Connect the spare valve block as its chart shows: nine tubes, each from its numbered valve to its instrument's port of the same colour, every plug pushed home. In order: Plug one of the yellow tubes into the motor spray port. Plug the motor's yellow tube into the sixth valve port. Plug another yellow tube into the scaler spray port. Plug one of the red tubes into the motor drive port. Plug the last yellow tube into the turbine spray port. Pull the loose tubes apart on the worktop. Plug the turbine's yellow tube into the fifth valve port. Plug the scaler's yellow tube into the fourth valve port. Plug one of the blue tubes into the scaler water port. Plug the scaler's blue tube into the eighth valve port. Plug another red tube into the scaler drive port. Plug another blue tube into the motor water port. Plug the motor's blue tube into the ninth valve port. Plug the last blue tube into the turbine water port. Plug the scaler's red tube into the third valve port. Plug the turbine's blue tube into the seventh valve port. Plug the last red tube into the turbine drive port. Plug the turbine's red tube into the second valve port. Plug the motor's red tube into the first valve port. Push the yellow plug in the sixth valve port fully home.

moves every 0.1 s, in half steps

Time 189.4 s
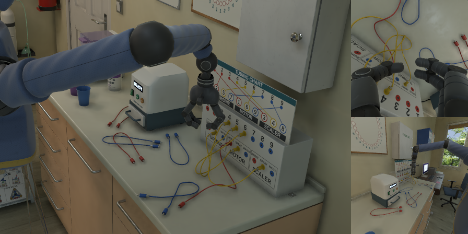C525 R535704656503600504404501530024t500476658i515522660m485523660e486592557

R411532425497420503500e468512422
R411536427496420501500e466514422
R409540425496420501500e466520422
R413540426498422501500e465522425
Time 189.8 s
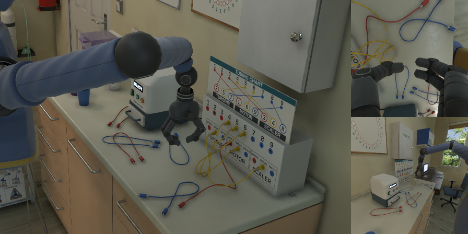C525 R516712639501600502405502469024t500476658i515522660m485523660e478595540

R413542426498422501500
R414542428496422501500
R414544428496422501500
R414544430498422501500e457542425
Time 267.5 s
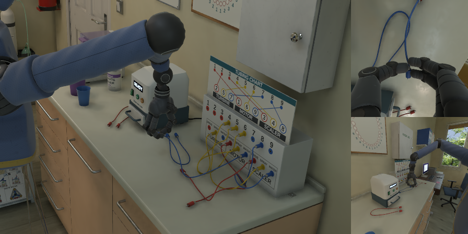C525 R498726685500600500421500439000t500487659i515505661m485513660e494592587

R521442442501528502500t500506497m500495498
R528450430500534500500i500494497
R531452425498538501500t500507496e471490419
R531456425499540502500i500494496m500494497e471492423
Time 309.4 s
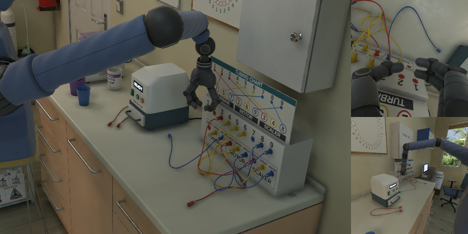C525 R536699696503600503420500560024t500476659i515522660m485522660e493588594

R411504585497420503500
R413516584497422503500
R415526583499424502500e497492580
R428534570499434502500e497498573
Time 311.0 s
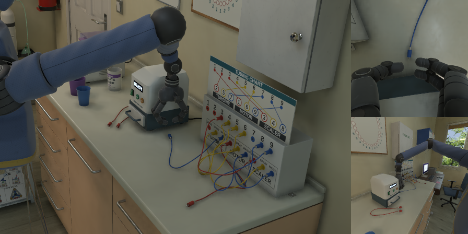C525 R507733723500600499404499473024t500476659i515522660m485522660e497599626

R496530501
R498520501
R498512501
hold
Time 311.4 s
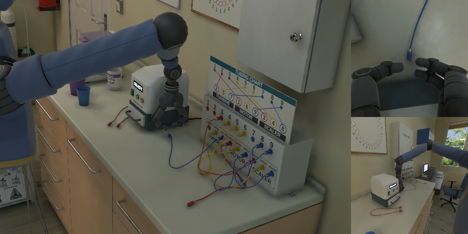C525 R507739723499600500404499473024t500476659i515522660m485522660e498602626

hold
hold
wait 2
R499502496t500503499i500499499m500499500
R501506487t500505498i500497499m500497499
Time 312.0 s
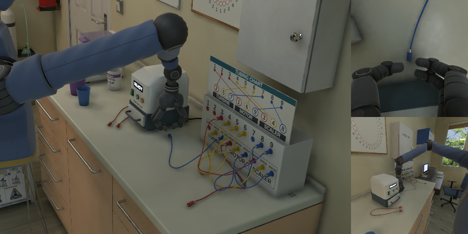C525 R507739723500600500404499473022t500477658i515522660m485522660e498603626

R504510476t500503499i500499499m500499499
R507514467t500504499i500497499m500497499
R507520471502502499500t500506497i500495498m500495498
R504520478t500507497i500494498m500495498
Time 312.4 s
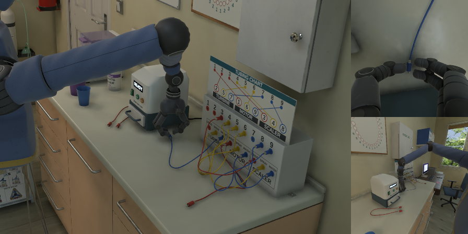C525 R509743716500600500404500473012t500483656i515518658m485518658e500605620

R499520490t500497502i500501501m500501501e504512499
R498520499i500502502m500502502
R497514503i500503502
R498510501t500498501m500501501
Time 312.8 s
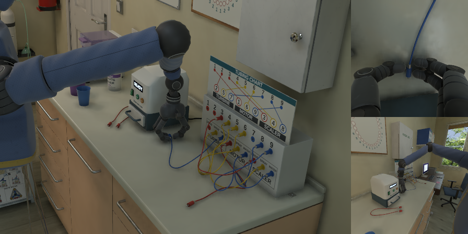C525 R509747715500600500404500473017t500479659i515519660m485519660e501607620

R498506501
hold
hold
Rt500505500i500496500m500496500
Rt500506500i500495500m500495500
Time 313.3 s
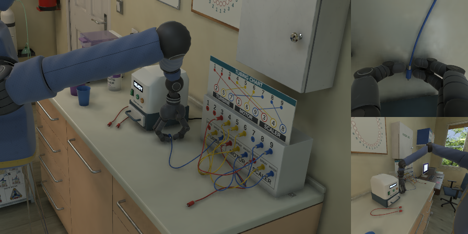C525 R510748715500600500404500474016t500480659i515519660m485518660e501608620

Ri500495500m500495500
Rt500504500i500495500m500495500
Rt500498500i500495500m500500499
Ri500495500m500501500
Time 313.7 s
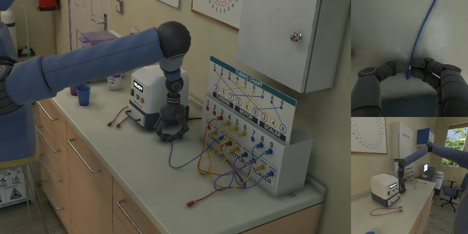C525 R510748715500600500404500473007t500484659i515513660m485514660e501608620

Ri500495500
Ri500495500
Ri500495500
Ri500495500
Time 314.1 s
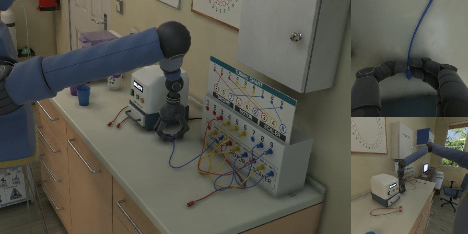C525 R510748715500600500404500473007t500482659i515507660m485515660e501608620

Rt500504499i500498499m500497499
Rt500510495i500495496m500493497
Rt500515492i500491493m500488494
Rt500514492i500490493m500488494
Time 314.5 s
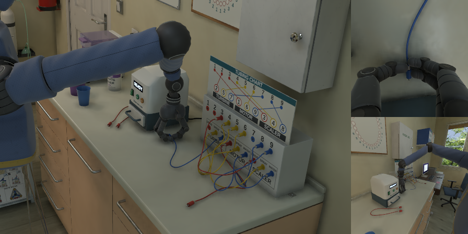C525 R509748715500600500404500473001t500486658i515505659m485514660e501608620

Rt500513492
Ri500490494
Rt500513492
hold
Rm500488494
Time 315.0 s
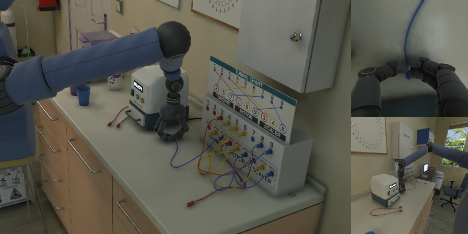C525 R510748715500600500404500474000t500487658i515504659m485513659e501608620

hold
Ri500490494
Rm500488495
hold
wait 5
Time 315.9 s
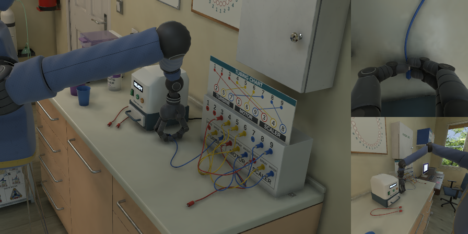C525 R510748715500600501404500473000t500487658i515504660m485513659e501608620

hold
hold
R498494501
R498486501
R496470501
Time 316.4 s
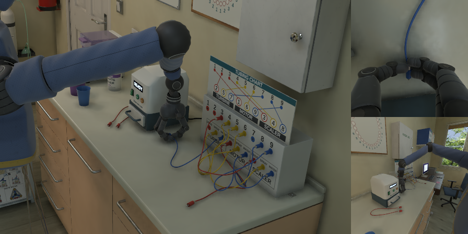C525 R510746715500600500404500474000t500487658i515504660m485513659e501607620

R496454501
R496436501
R495422497e484454488
R492412488498504501500
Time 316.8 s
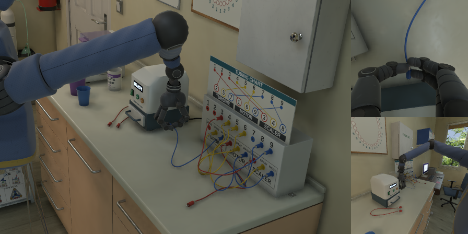C525 R509732715500600501403500474000t500487658i515504660m485513659e498599617

R490410478498510501500
R485414467500514500500
R482418455500518500500e479458439
R485426444500522500500e480464433
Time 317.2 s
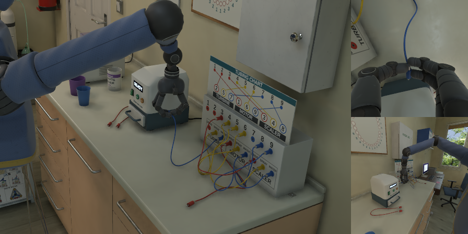C525 R506714706501600501401501486000t500487658i515504661m485513659e494588606

R491430436500526500500e481472424
R499440428501530502500e482480420
R508450423499532502500
R519456418498534501500
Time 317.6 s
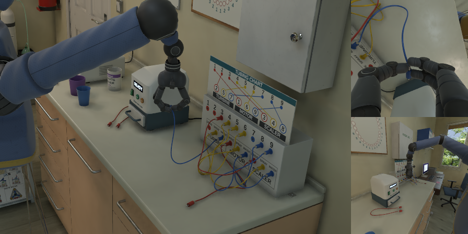C525 R507701690501600502400501508000t500487658i515504661m485513659e489582587

R525466416500534500500
R532472414500536500500e481506416
R537478417500536500500e480506427
R545484421500534500500e484512434
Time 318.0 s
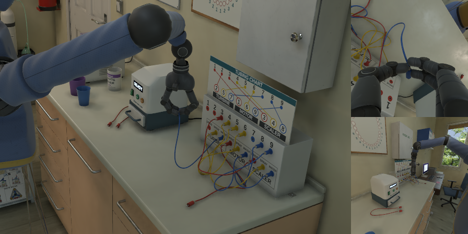C525 R516696671501600503406500535000t500487658i515504661m485513659e485583568

R552488426500534500500e488516441
R561496434500532500500e494520456
R569502442499530498500e498520469
R576506450499528498500
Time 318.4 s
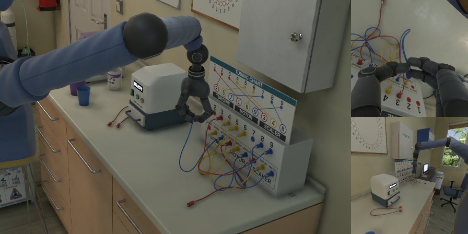C525 R530696656502600504417499556000t500487658i515504661m485513659e482586557

R580506453499528498500
R582506457499528498500
R583508456499528496500
R583508456499528496500e512516505
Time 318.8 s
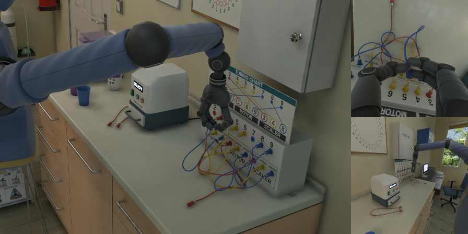C525 R549698646503600504431499573000t500487658i515504661m485513659e484591555

R580508457499526496500e513514511
R572508466499522496500e514516515
R563514474499520498500
R551516490499514498500
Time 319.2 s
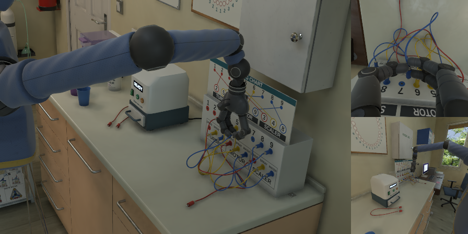C525 R565702638503600503444499583000t500487658i515504661m485513659e487594558

R539520500499508496500
R527518507
R515514508
R507508509
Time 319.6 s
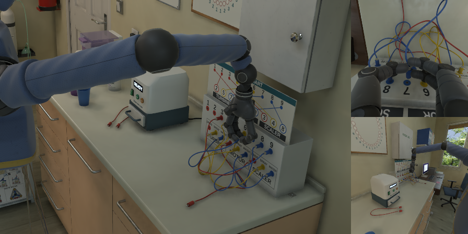C525 R571706639504600502446500584000t500487658i515504661m485513659e490597562

R504504505
R499500504
hold
hold
hold
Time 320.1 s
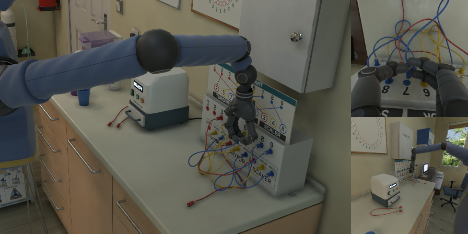C525 R571707640505600502446501584000t500487658i515504661m485513659e490598562

hold
R501500504503502497500
R505502505505504495500
R505504505506506490500
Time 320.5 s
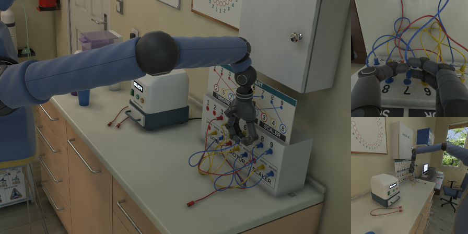C525 R573707641508600505448500585000t500487658i515504661m485513659e490599561

R505506505506506490500
R505504505506506492500
R508502506504504493500
R507500509503502495500
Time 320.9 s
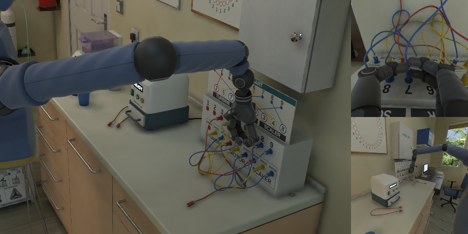C525 R575709641514599508451500587000t500487658i515504661m485513659e490601557

R507498509
R506496507
R504496505
hold
R501496504
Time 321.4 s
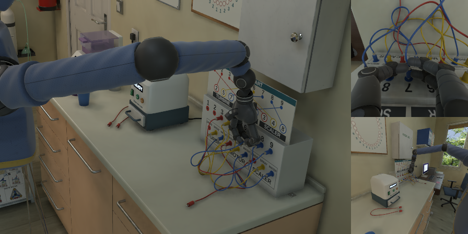C525 R576709642514599508451499587000t500487658i515504661m485513660e490602557

hold
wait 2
R501496504498500499500
R502496506
R504496507
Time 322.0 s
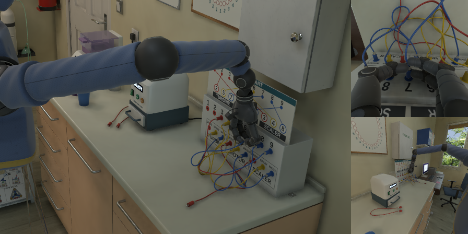C525 R577709642514599508451500587000t500487658i515504661m485513660e490602558

R508496508
R511496509499500498500e507500517
R511496511e507500517
R509498510e507500517
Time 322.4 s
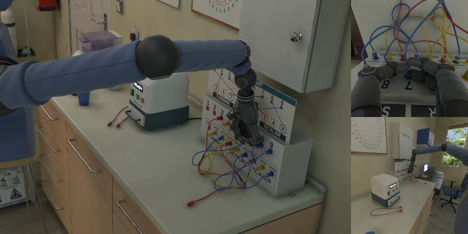C525 R578709643514599508451500587000t500487658i515504661m485513660e491601560

R508496508e506502513
Re508506512
hold
hold
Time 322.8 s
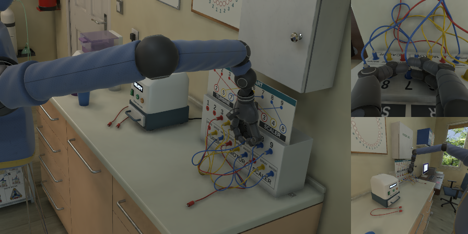C525 R578709643515599508451500587000t500487658i515504661m485513660e491601560

R499498502500500500500
hold
hold
hold
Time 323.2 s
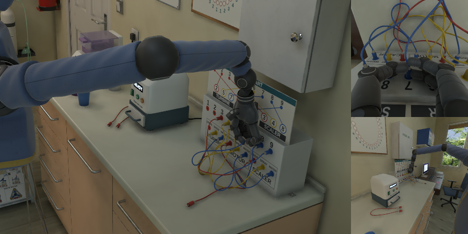C525 R578709643515599509451500587000t500487658i515504661m485513660e491601559

R496496501500500500500
hold
hold
hold
hold
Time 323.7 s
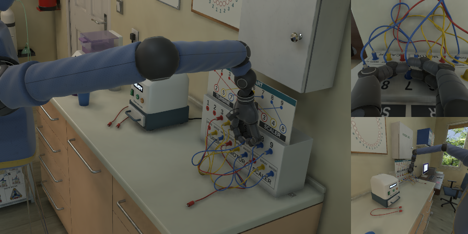C525 R578709643515599509451499587000t500487658i515504661m485513660e490601558

R501496502t500512493i500491493m500489494
R506496507498500501500t500505497i500499496m500495497
R508496508t500498500i500509499m500501500
R507496509498500499500t500495501i500512499m500503500
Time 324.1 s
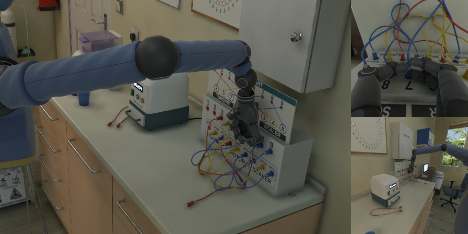C525 R578709643515599508451500587004t500486657i515510660m485515660e491601559

Rt500494501i500511499m500503500
Ri500507500
Rt500496502i500502501m500503501
Rt500496502
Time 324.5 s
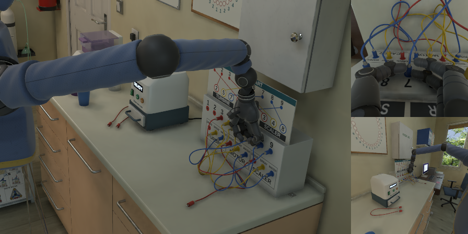C525 R579708644515599507451501587011t500483658i515518660m485515659e491601561

Rm500504502
R498500499i500499500
R495500497t500497502
R495500497m500504503
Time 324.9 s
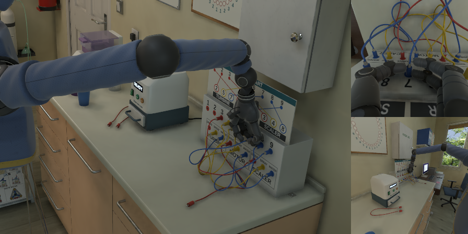C525 R579708644515599507451501587012t500482658i515517660m485516659e491601560

R493496498m500504503
R491490496m500504502
R486482495
R480472495500498500500t500501500m500500499
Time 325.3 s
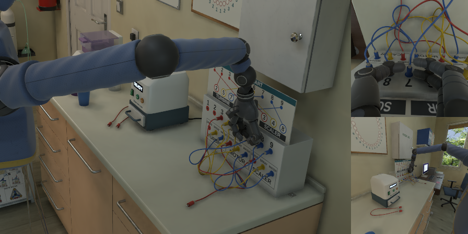C525 R577706643515599507451501587016t500479660i515517660m485519662e490600559

R467466501501490502500t500496499i500506500m500504499
R449466510501478502500
R428472526501464502500m500503499e485482483
R413482538499450504500i500502500e487480491
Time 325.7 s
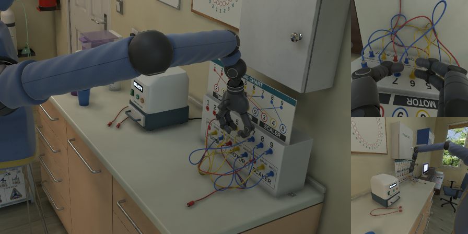C525 R565700646512599511434500575024t500476659i515522660m485522660e486596554

R402490550500438506500e491484498
R398496559500430506500e496486507
R395500562500428506500e501486518
R393502563498428507500e505486528
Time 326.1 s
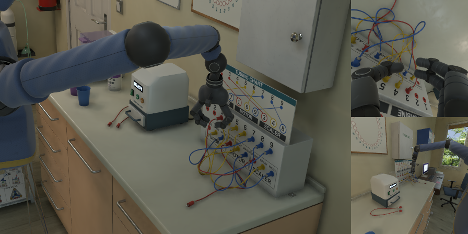C525 R542700658502599513405498532025t500475659i515523660m485522660e484591555

R393508565498426507500e508486537
R395514564498428507500e511484547
R395518562498428507500e513484555
R393520565497428505500
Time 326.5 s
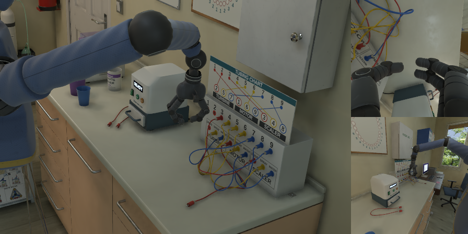C525 R519704672493599509403495478025t500475659i515523660m485522660e485586565

R393522565497428505500
R397524563495430505500
R395526564495430504500e512482590
R394528566496428501500e507478600
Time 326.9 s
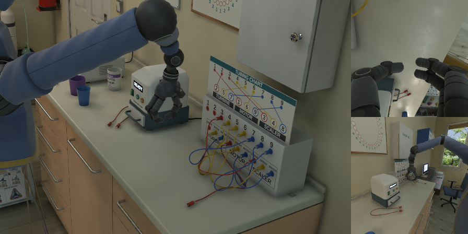C525 R497710685489599499428491431025t500475659i515523660m485522660e488582583

R396526566496428501500e506482604
R395528564496428501500e502486613
R400528565496430501500e497488617
R398530567496428499500e491488627
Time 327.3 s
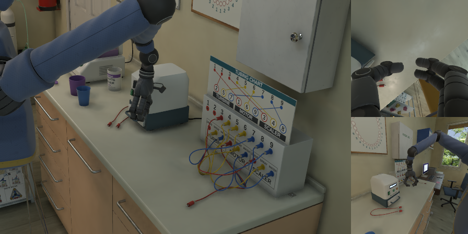C525 R475717699492599490475488404025t500475659i515523660m485522660e487577609

R403528568498430499500e484490629
R404528574498428499500
R409530577498426499500
R412532580499426496500
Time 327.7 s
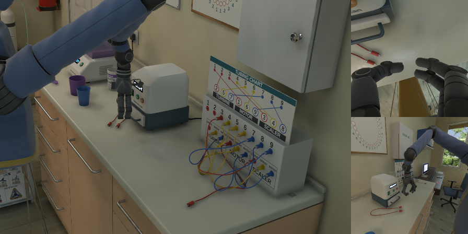C525 R454724716501599485530485406025t500475659i515523660m485522660e481575639

R417532583499426496500e450498634
R423532583501428496500e443500626
R434532578501436498500e451508607
R449534564501448498500
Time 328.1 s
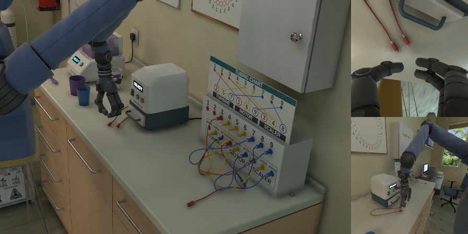C525 R439731733512598487572482433025t500475659i515523660m485522660e469575668

R465534545501462498500
R480530524504478499500
R489522511504490499500
R494514502
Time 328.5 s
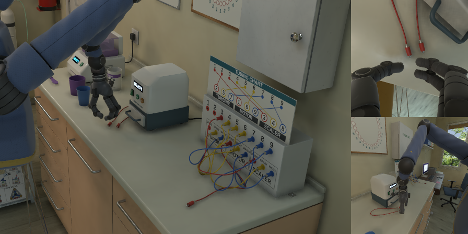C525 R435738738515598490581482445025t500475659i515523660m485522660e464578678

R498508499
hold
hold
hold
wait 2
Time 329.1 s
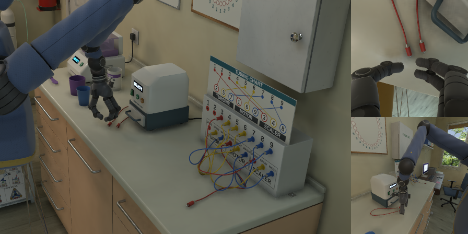C525 R435739738515598490581482444025t500475659i515523660m485522660e465579679

R502500508t500502499i500499499m500499499
R509504516t500504499i500497499m500498499
R516510527t500502500i500499500m500499500
R523514537500502500500t500502499i500498499m500498500
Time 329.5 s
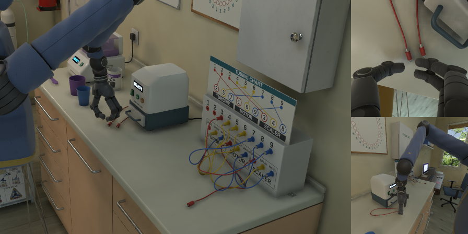C525 R437740741514598490581482444020t500478658i515521660m485521659e465581680

R522516535t500499501i500500501m500500501
R516518529
R507520517
R502520506e519534503
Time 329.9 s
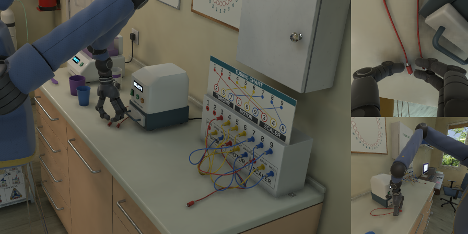C525 R441744748514598489581482444021t500478659i515521661m485521660e465586684

R498516501e530540496
R498514499e526536495
R498508501500500500500
hold
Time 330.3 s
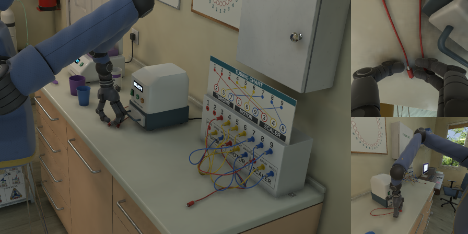C525 R441748748514599490581483444021t500478658i515521661m485521660e470592683

hold
Rt500504500i500495499m500496500
Rt500505500i500494499m500495500
Rm500495500
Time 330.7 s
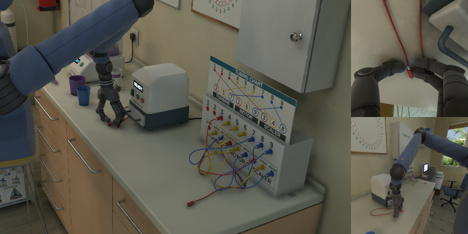C525 R441748748514598490581483444015t500481658i515518660m485518660e470592683

Rt500503500i500495500m500495500
Rt500503500i500496500m500495500
Rt500503500i500496500m500501500
Rt500504500i500495500m500502500
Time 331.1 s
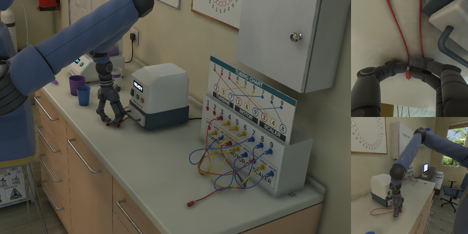C525 R441748748514598490581483444006t500484659i515513660m485514660e470592684

Rt500504500i500495500
Rt500504500i500495500
Rt500499500i500500501m500499500
Rt500502499i500498499m500496499
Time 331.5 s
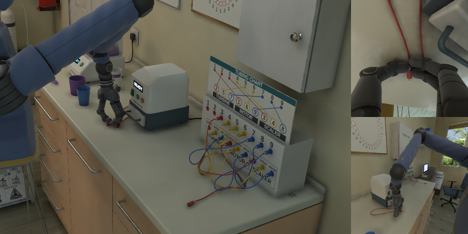C525 R441748748514598490581483444002t500488659i515508660m485516660e470592684

Rt500502498
hold
Ri500498499m500497499
Rt500503498
